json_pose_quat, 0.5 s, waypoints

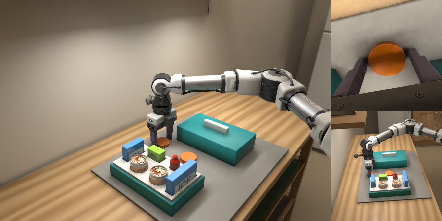R 836 31 885, 0 -1 -100, 8 -100 0, 71. Base. Camera 229 606 1413, 64 -63 -43, -69 -72 1
{"arm": {"position": [0.836, 0.031, 0.885], "rotation": [0.003, 0.999, 0.042, -0.001], "gripper": 0.071}, "base": [0.000, 0.000, 0.000]}

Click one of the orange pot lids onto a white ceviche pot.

{"arm": {"position": [0.836, 0.031, 0.886], "rotation": [0.004, 0.999, 0.048, -0.001], "gripper": 0.046}}
